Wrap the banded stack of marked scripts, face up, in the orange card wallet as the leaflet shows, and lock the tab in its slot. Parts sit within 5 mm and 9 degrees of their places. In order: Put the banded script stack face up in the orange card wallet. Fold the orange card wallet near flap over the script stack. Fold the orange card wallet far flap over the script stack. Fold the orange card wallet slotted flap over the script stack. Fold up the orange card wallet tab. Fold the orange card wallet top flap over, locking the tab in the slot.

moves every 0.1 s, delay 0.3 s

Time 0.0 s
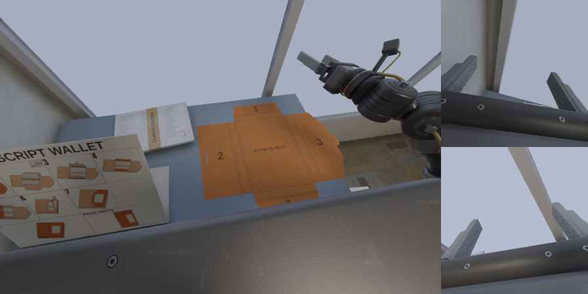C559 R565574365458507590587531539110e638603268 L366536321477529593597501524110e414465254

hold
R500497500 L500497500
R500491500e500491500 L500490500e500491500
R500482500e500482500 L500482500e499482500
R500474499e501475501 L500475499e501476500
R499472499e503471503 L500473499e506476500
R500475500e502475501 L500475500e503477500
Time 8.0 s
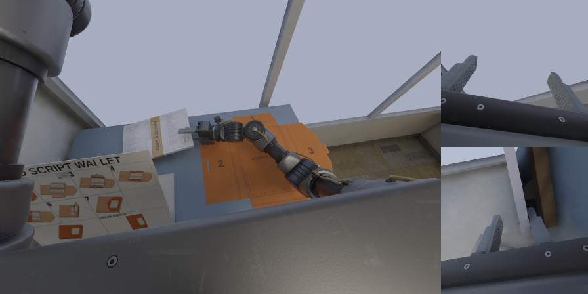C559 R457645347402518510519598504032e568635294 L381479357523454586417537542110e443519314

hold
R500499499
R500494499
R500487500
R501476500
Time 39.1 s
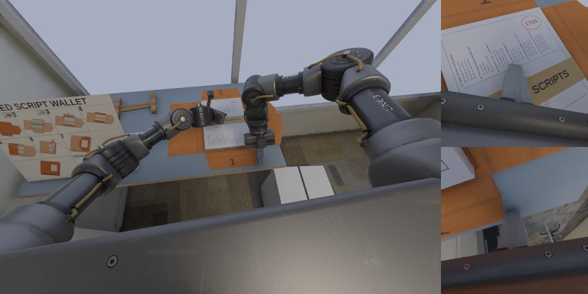C559 R539660321515582445599489510000e575571339 L499657386537565566587500451000e420612302

hold
L498501500e501502499
L495494500498499501500
L485492499498495501500
L474492496498490501500
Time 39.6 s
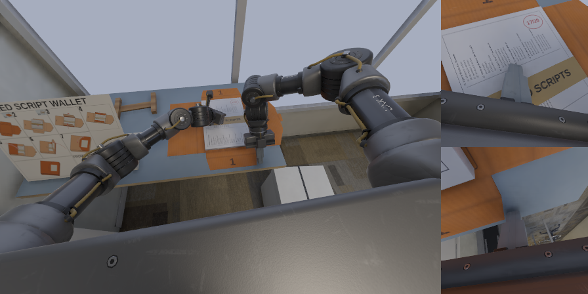C559 R539660321515582444599489511000e575571339 L499657386537566566587500451000e420613301

L464496492497488501500
L460496492497488500500
L460499492498488501500
L464502493498488501500
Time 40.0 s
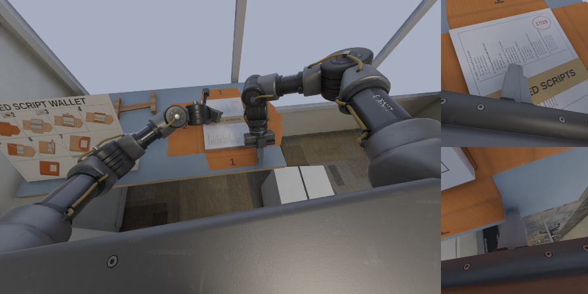C559 R539660320515581444599489511000e575571338 L491654384530568567591500459000e415613299

L473508495497488501500
L481512496497488501500
L492513498e503506494
L499512499500497500500
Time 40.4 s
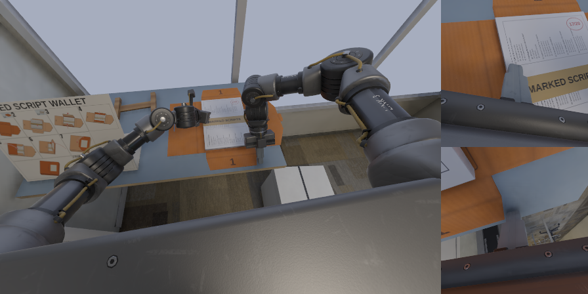C559 R539660320515581444599489511000e575571338 L477653382519570569596500473000e408615296

L503508500
L504503500
L506500500
L506500499
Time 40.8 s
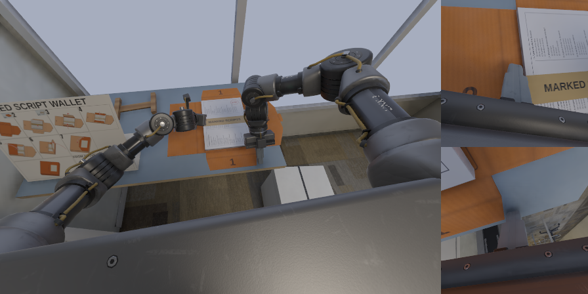C559 R539660320515581444599489511000e575571338 L472659380511572569599500484000e408618293

L506500499
L505500499
hold
L502500500
